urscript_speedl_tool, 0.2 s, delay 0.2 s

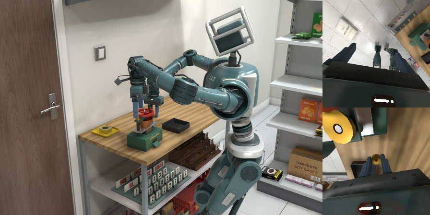R -45 782 1935, 1 100 1, -91 1 42, 25. L -101 550 1418, 0 100 0, 11 0 99, 110. Base. Camera 904, 0 35 93, 100 0 0

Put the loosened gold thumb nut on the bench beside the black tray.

speedl(in_tool([-0.008, -0.002, 0.186, 0.02, -0.01, 1.04]), a=5) # right
rq_move(255) # right
speedl(in_tool([0.000, 0.000, 0.000, 0.00, 0.00, 0.00]), a=5) # left
rq_move(0) # left
set_base([0.000, 0.000, 0.00])
